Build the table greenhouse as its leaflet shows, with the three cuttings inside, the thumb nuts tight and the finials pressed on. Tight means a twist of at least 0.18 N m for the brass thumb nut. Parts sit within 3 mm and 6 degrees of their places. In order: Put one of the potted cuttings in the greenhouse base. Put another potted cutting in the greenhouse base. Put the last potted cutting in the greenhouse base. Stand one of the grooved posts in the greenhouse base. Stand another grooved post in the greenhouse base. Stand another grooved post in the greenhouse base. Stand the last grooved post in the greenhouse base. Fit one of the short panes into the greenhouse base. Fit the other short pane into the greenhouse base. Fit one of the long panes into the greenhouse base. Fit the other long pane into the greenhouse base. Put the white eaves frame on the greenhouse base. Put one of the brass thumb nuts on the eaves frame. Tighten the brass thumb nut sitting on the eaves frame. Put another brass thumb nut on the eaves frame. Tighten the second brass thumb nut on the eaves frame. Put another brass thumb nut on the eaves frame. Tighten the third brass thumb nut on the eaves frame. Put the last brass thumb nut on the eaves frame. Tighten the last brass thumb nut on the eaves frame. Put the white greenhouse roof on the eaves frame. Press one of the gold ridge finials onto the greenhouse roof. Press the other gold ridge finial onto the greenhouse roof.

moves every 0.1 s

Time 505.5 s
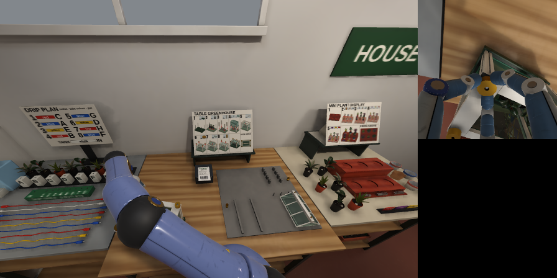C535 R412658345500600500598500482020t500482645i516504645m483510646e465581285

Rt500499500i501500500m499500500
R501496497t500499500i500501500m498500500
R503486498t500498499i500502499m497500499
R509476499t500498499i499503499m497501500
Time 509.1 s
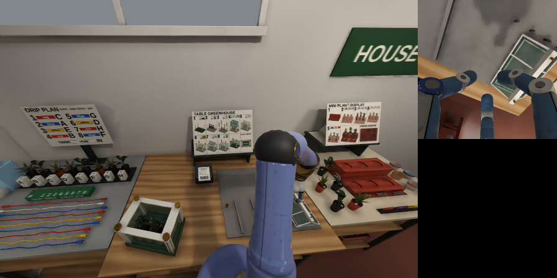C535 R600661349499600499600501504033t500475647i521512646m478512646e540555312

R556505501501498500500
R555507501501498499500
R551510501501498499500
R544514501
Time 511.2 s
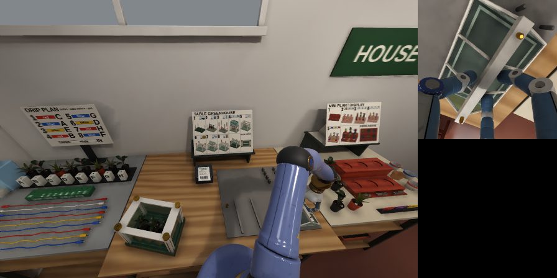C535 R628686351500600500600500509033t500475647i521512646m478512646e566578327

Rt500503500i498500501m502499501
Rt500506500i496498501m504498501
Ri496498500m504498500
Rt500506500i495497500m505497500
Rt500501500i495497500m505497500
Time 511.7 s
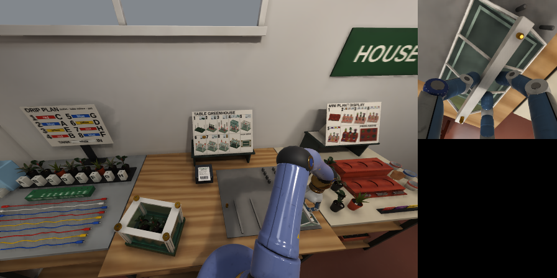C535 R628686351500600500600500509024t500480647i517510647m482510647e566578327

Ri495497500m505497500
Ri495497499m506497499
Ri499499499m506497499
Rm506497499
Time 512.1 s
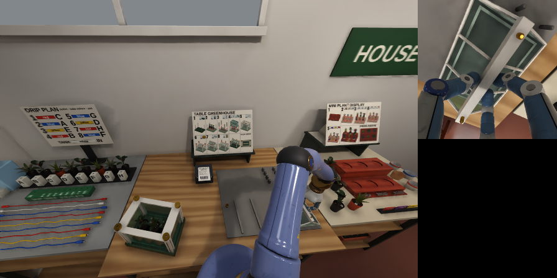C535 R628686351500600500600500509018t500480647i513508647m487508647e566578327

Rm505496500
Rm505496499
Rm505495499
Rm506495499
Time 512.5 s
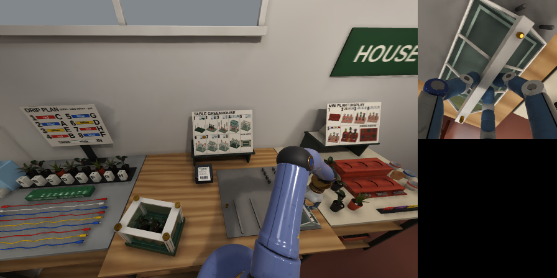C535 R628686351500600500600500509016t500479647i514508646m491507648e566578327

Rt500506498i495497498m506495496
Rt500514494i487492493m514490490
Rt500520490i479488487m520486483
Rt500520489m518485484
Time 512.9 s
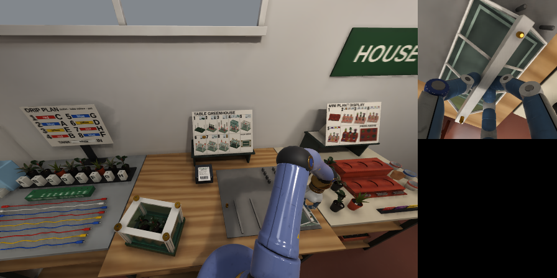C535 R628686351500600500600500509008t500481647i508506644m496506646e566578327

Rt500520489i485489489
Rt500520490i486489490m517484486
hold
Ri487488490m516484486
R500497500
R500486500
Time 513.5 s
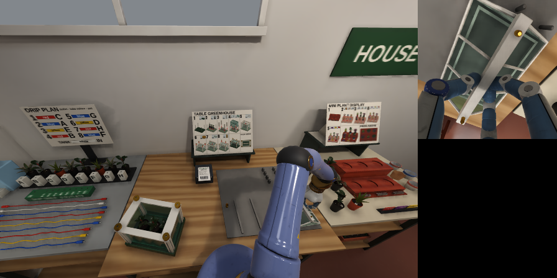C535 R628685351500600500600500509007t500482647i508506644m496506645e565578327

R500472500m515483486
R499458499
R495450499
R483452497499497500500i487488490m514482486
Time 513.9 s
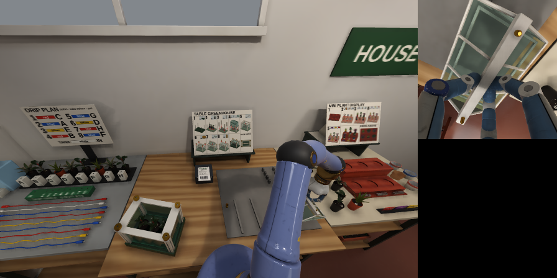C535 R627667351500600500600500509007t500481647i508505644m496505645e561570322

R470459494499494500500
R458471491500492500500
R450482490500490501500
R447488490499490501500i488488490m514482486
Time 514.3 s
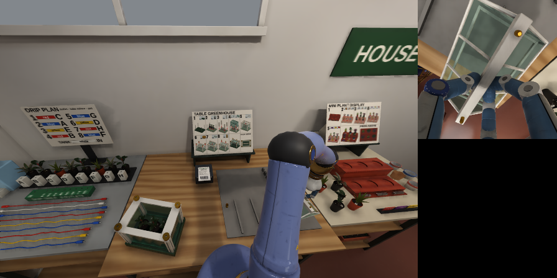C535 R608656347500600501598499522007t500481647i508505644m496505645e548556312

R446490490499490501500e468477473
R446490490499489501500
R446490489499489500500t500521489i489488491m513481487
R446490489499490500500
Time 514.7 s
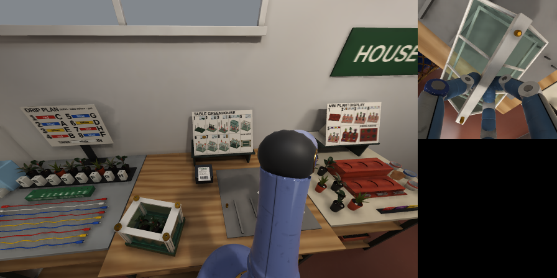C535 R585652343501600500593499537007t500481647i508505644m496505645e536546298

R446490489499490501500
R446490490499490501500
R446490489499489501500
R446490489499489501500i490488492m512481487
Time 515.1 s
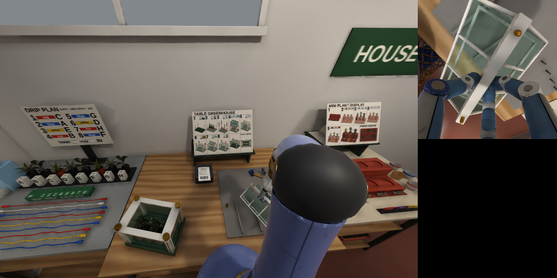C535 R562647338501600500586499551007t500481647i508505644m496505645e534539279

R446490490499490501500
R445489490500490501500
R445489489500489501500i491488492m511480487
R446490489499489501500
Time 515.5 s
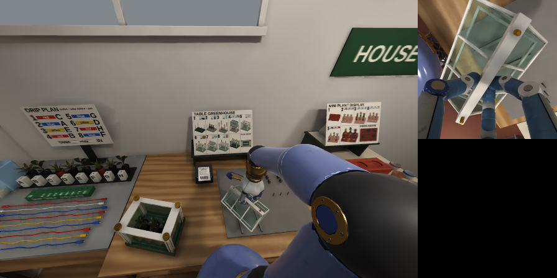C535 R539643334501600500577499564007t500481647i508505644m496505645e540538265

R446490490499490501500
R445490490500490501500
R445490488500489501500t500522488i491488493m510480488
R445490489499489501500
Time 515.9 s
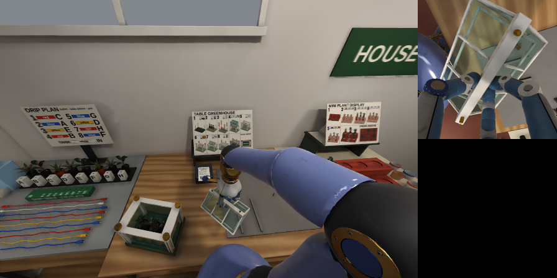C535 R516639329501600500566499575007t500481647i508505644m496504645e541538262

R445490489499490501500
R445490490499490502500
R446490489499489502500
R446490489500489501500t500523488i493488493
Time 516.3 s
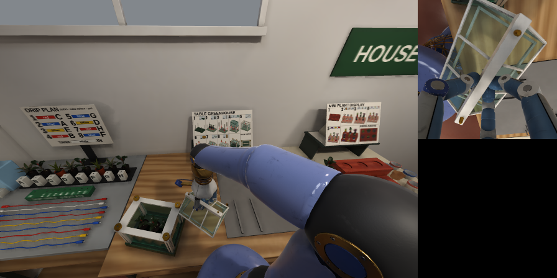C535 R493634325501600500554500584007t500480647i508504644m496504645e536538264

R445490489500489501500
R445490489499490501500
R445491489499490501500
R445491489500489501500
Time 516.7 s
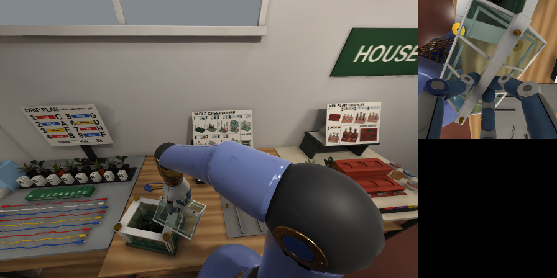C535 R473631321501600499542500591007t500480647i508504644m496504645e527538268

R446490488500489501500i493487493m510481489
R446490489500490501500
R446492489499490501500e467508507
R447498489499489501500
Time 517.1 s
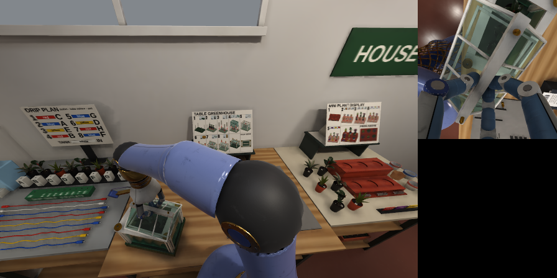C535 R447627315501600499526501597007t500480647i508504644m496504646e514541273

R450507490500490501500
R465523494500493501500
R481536497
R493534498500498502500t500523487i494487493m509482489
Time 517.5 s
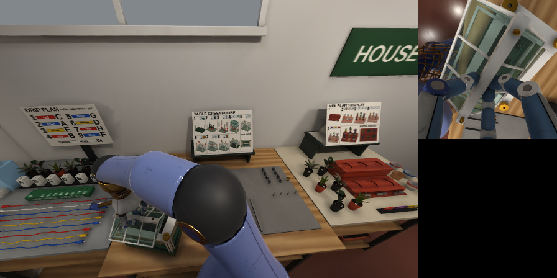C535 R434637313501600499517501599007t500480647i508504644m496504646e501546276

R499525499
R501513500500500501500
hold
R500500500
hold
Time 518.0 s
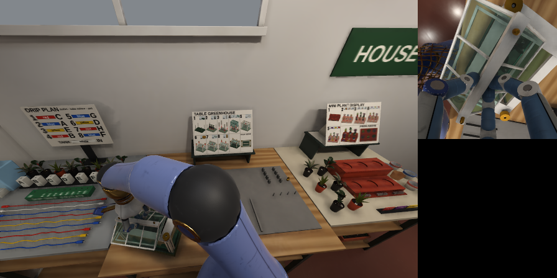C535 R434643313500600499517501599007t500480647i508504644m496504646e499547277

R501500502
R502500509500501500500
R504501517499502500500
R505503523498503501500
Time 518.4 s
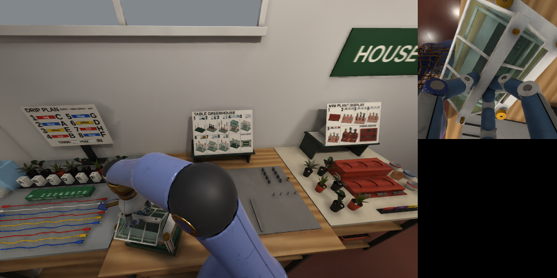C535 R435643318500600498519502598007t500480647i508504644m496504646e498548279

R506504525498503501500
R505503522499502500500
R503503516
R502505508500501500500
